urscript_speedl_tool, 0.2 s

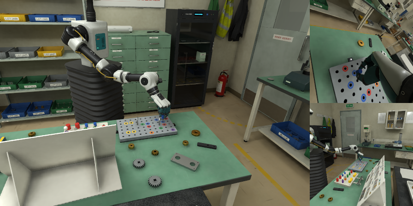R 62 559 958, -1 100 0, 82 1 -57, 4, tips 15 33 124, 17 58 125, 6 46 63, -10 42 56, -22 42 51. Base. Camera 624, 1 45 89, 100 -3 0

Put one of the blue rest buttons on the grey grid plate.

speedl(in_tool([-0.002, 0.003, 0.008, 0.00, 0.00, 0.00]), a=5)
rq_move(255)
set_thumb([0.000, 0.000, 0.000])
set_index([0.000, 0.000, 0.000])
set_middle([0.000, 0.000, 0.000])
set_ring([0.000, 0.000, 0.000])
set_little([0.000, 0.000, 0.000])
set_base([0.000, 0.000, 0.00])
